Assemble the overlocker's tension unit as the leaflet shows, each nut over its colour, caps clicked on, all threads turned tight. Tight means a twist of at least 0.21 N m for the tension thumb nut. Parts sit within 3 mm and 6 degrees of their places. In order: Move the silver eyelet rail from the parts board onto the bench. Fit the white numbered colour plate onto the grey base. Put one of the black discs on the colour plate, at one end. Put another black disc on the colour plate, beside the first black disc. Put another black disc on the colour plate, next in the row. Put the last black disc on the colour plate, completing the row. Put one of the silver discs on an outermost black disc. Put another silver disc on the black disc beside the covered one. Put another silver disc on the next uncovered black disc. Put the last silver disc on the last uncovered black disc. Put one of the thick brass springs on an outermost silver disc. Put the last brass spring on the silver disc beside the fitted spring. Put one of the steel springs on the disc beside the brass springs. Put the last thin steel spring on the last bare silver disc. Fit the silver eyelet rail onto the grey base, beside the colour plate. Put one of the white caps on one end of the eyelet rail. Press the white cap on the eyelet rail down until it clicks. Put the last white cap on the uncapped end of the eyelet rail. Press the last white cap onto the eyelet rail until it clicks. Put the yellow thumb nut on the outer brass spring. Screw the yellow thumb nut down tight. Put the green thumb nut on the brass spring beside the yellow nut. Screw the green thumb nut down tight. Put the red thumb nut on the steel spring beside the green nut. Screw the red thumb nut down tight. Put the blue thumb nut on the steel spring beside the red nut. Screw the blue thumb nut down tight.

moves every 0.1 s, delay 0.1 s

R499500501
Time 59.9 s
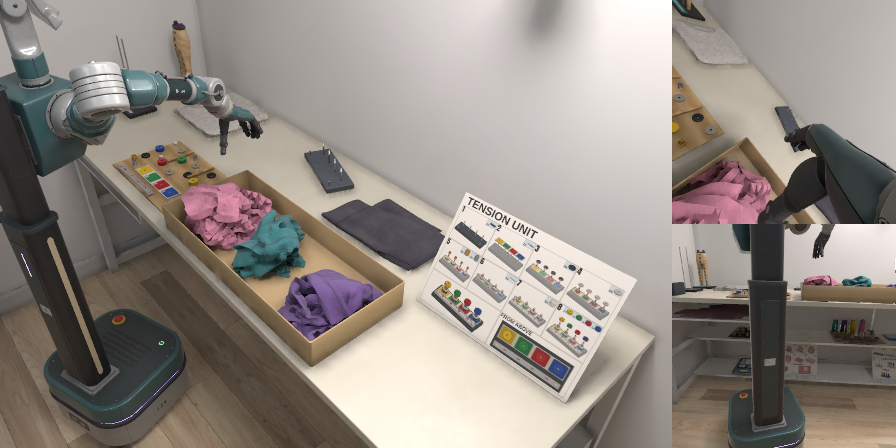C537 R431695603500600501551499586096t515488623i521606624m504606625r487607622l472604602e383617514

R499498501
R499494501e501496499
R499488500e501489499
R499481500e501482499
R498477501e500480499
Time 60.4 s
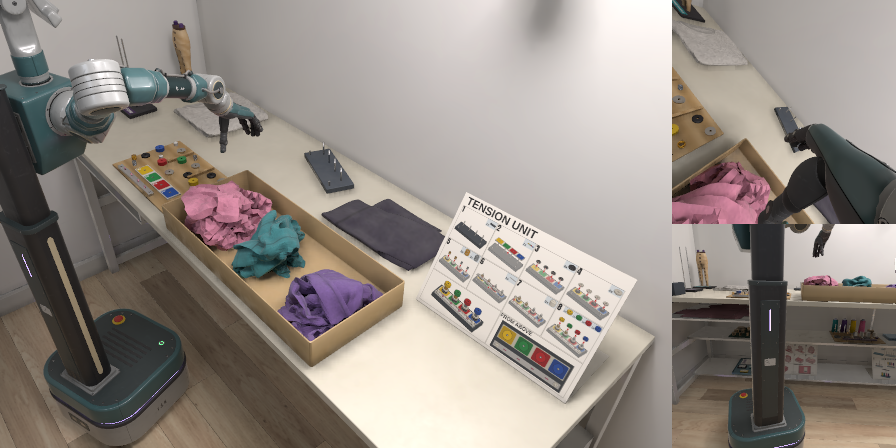C537 R432692603500600501551499586096t515488623i521606624m504606625r487607622l472604602e383613514

R498472501e499481497
R499474500e500481498
R499475500e501480498
R499478501e502479499
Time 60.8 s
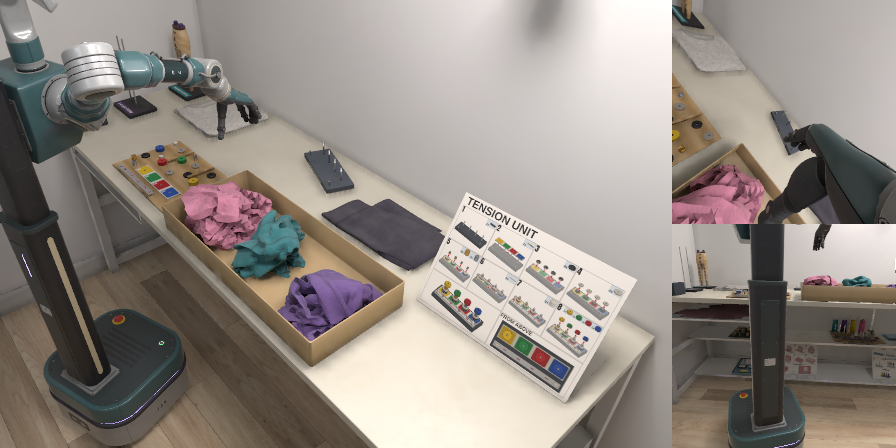C537 R431681603500600501551499586096t515488623i521606624m504606625r487607622l472604602e382604514

R499477501e501479499
R499477501e501480499
R499477501e501480499
R499479501e502480499
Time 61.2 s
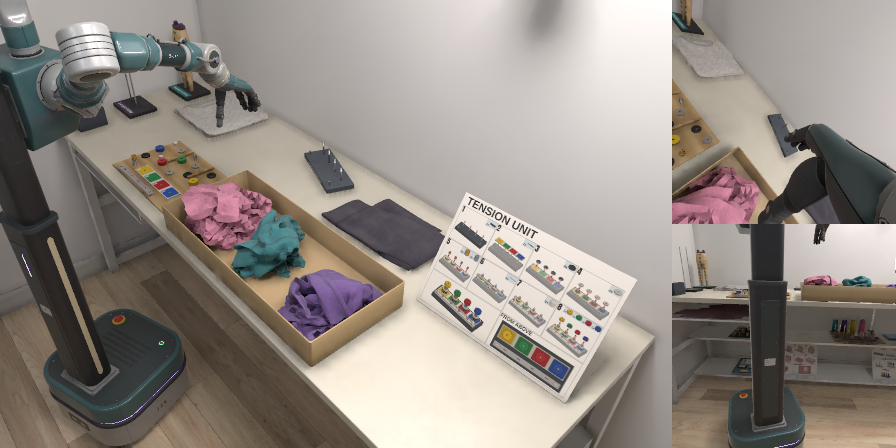C537 R431672603500600501551499586096t515488623i521606624m504606625r487607622l472604602e382595514

R499478500e501479499
R498478500e501479499
R498477501e501479499
R498478501e501479500
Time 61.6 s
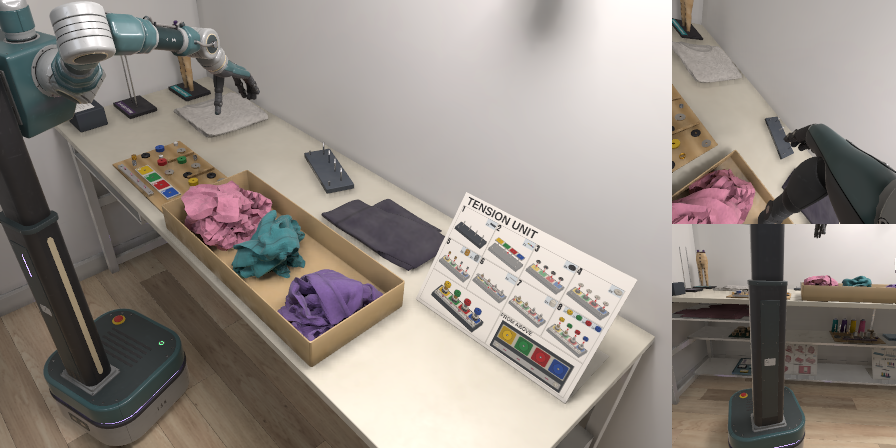C537 R431663603500600501551499586096t515488623i521606624m504606625r487607622l472604602e382585514

R499478501e501480499
R499478501e501480499
R499479501e502481499
R499483500e503480500
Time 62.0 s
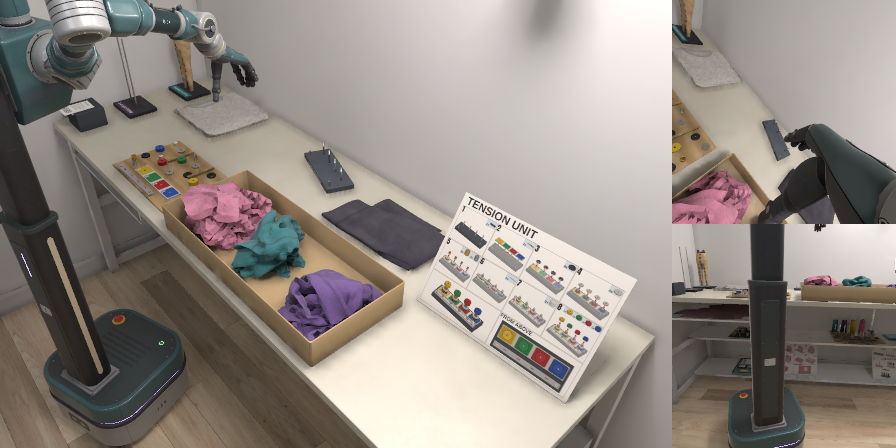C537 R431653603500600501551499586096t515488623i521606624m504606625r487607622l472604602e382576514

R499489500e503485501
hold
hold
hold
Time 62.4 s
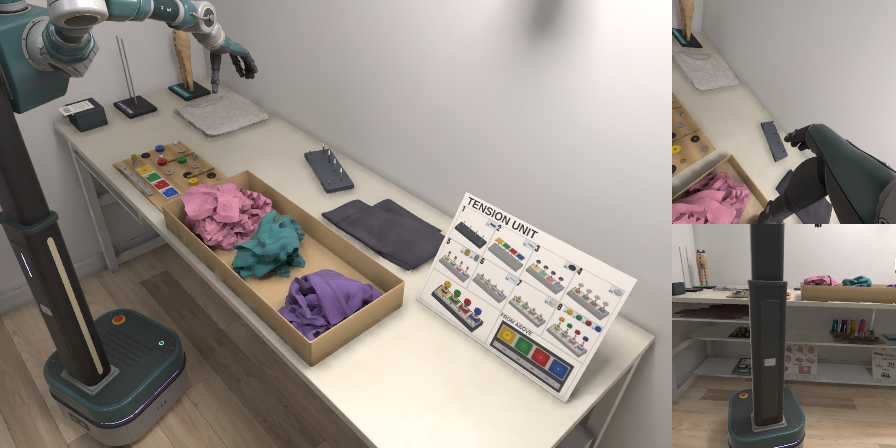C537 R432650603500600501551499586096t515488623i521606624m504606625r487607622l472604602e383572514

hold
R498499501
hold
Ri499500500m500491500r500498500
Ri497500500m500470494r500475500l501490505
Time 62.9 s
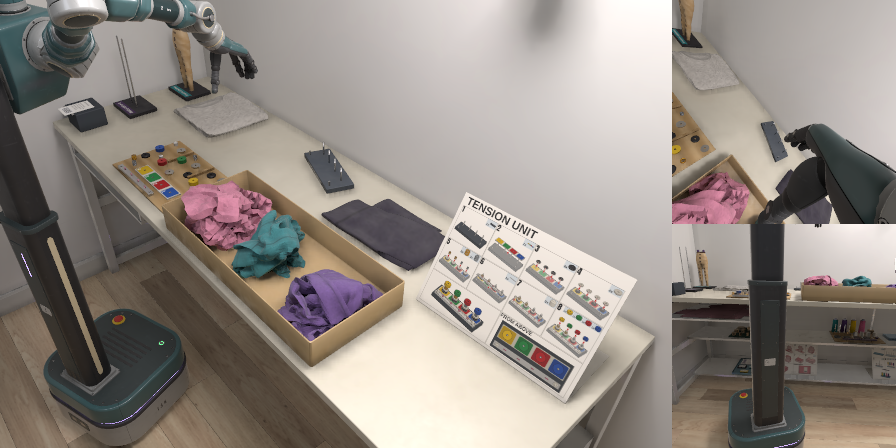C537 R431650603500600501551499586096t515488623i521606624m504606625r487607622l472604602e383572514

Ri495500500m501447474r501445484l504460505
Ri495500500m502449453r502441459l507438484
Rm502470457r503461446l506448457
Rr501487462l503475456
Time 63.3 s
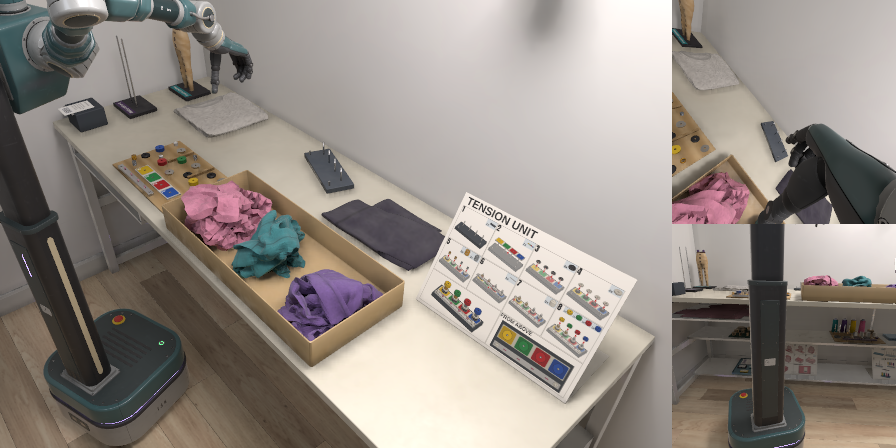C537 R431650603500600501551499586073t515488623i516605624m505547590r489545594l477550599e383572514

Rr501498484l500497475
Rm500499498r500500496l500500493
Rl501500498
Rl501500498
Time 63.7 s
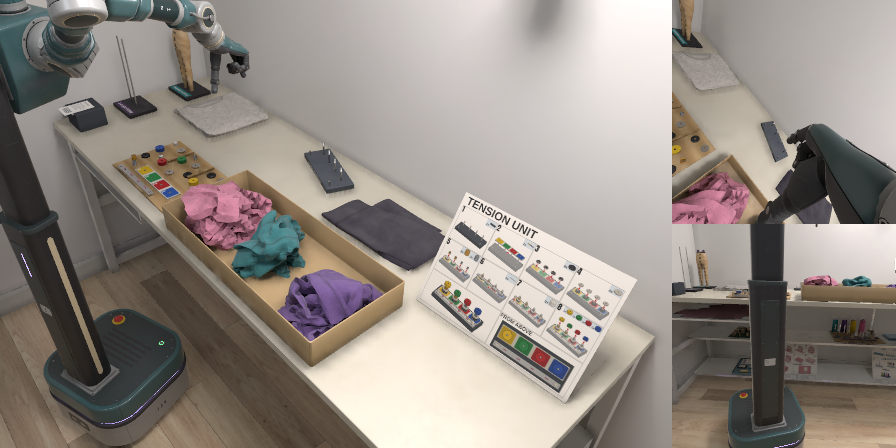C537 R431650603500600501551499586072t515488623i515605624m506543575r490540567l479538562e383572514

hold
Rl500500498
hold
hold
Rl500501499
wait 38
R497509504t500504501i500491502
R496519507500501500500t500509502i500485502
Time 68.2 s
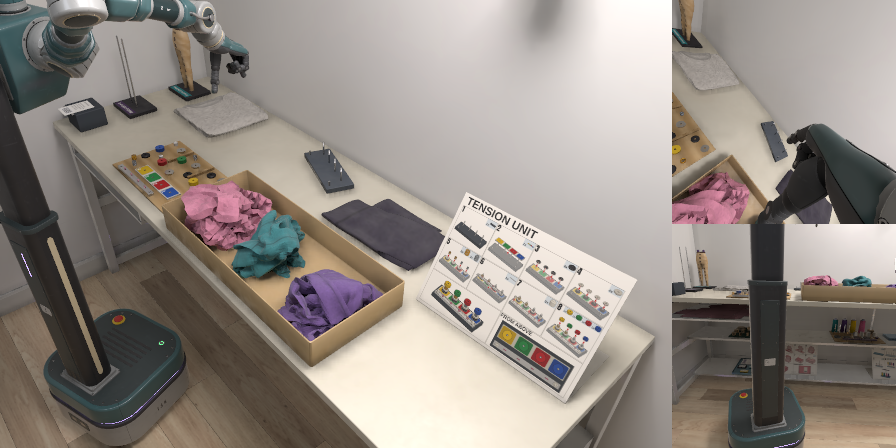C537 R431651603500600501551499586070t515489623i515604624m506543575r490540567l478539560e383571515

R495529511500502500500t500511501i500484497
R494535513500503499500t500512500i500488493e523489528
R491541514500502500500t500510496i500490485e532514514
R490543515500502500500t500510491i501489486e538543497
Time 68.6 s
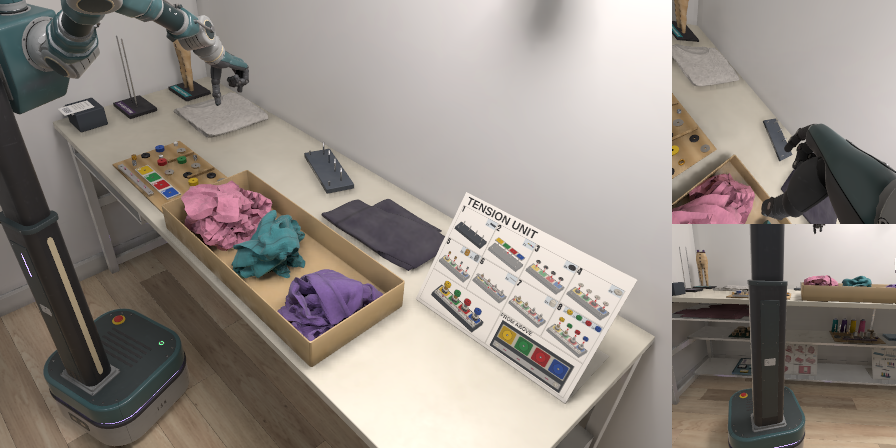C537 R429665608500600500554500584045t515503624i515583618m506543575r490540567l478539560e392570523

R491545515500503500500t500512483i501490490e540558493
R491548516500504499500t500510486i501490496e539558501
R489550518500504499500t501511490i501494499
R487550519500503499500t501510497i501495500
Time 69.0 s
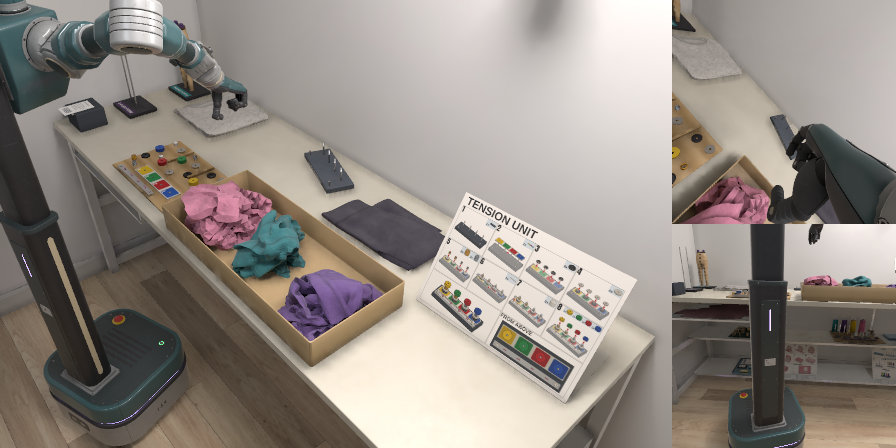C537 R426685614499600500558500582025t516517608i517571608m506543575r490540567l478539560e408594523

R483548519500503499500t500502499i500497499r500500499
R476544519500503499500t500505498i501492497m500500498r500500498l500500498
R467539520500503499500t500500499i500499500m500501500r500500499l501500500
R460533520500503499500t501502500
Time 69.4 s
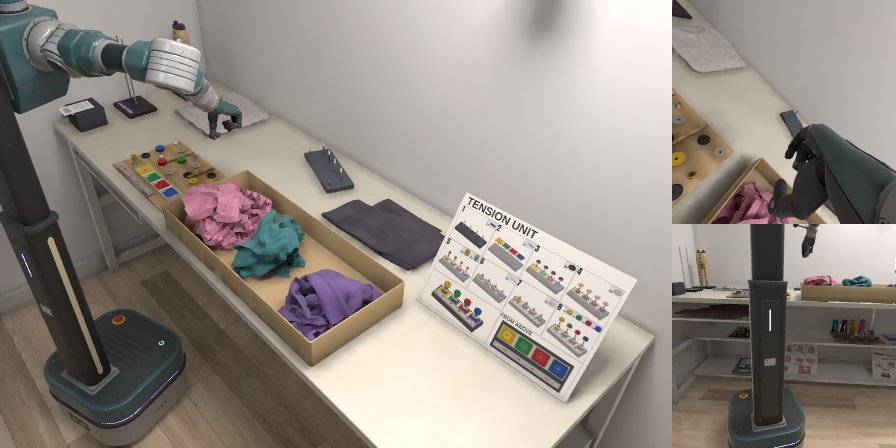C537 R417703623500600500561500579016t516524605i518565606m506543573r490540565l479539559e419616531

R456528520500503500500i500501501m500500501l500500501
R454524520500503500500t501507498i501493497m500500498r500501498l500500498
R452521520500503500500t500501500i500501500m500499500r500500501l500499500
R450519519499503499500t500501501r500500501l500500501
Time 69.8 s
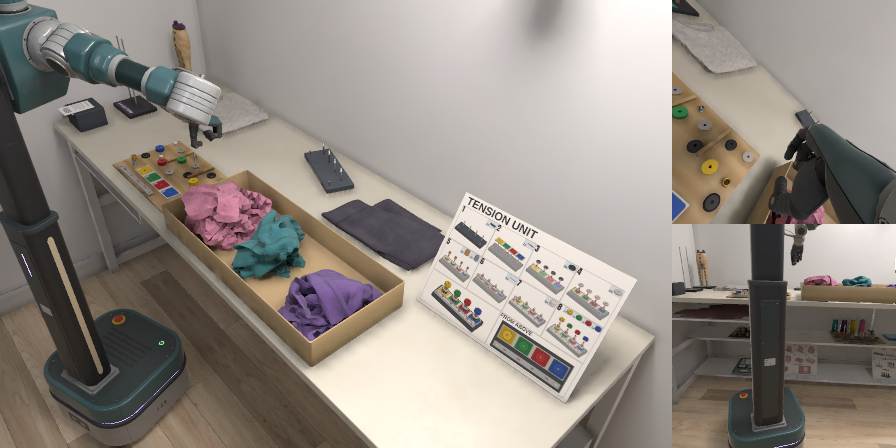C537 R398714631500600501565500576012t517527605i518563606m506544573r490540565l479539558e422640543

R450518519499503499500m500500501l500500501
R449518519500503500500e486556536
R450519518500503500500
R450518518500503500500
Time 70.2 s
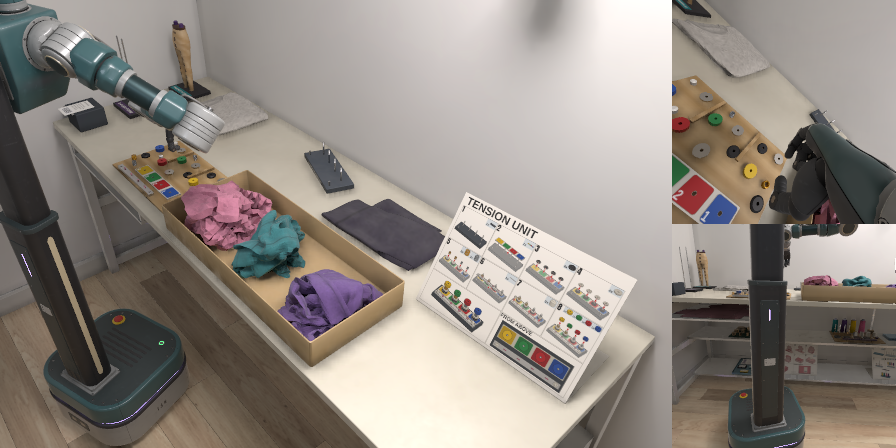C537 R378721639500600500568500573015t517526607i517568607m506543574r490540566l478539560e416664558

R449518517500503500500
R449518515500503500500e467543533
R448519511500503500500e465538531
R448519508500503500500e462534527
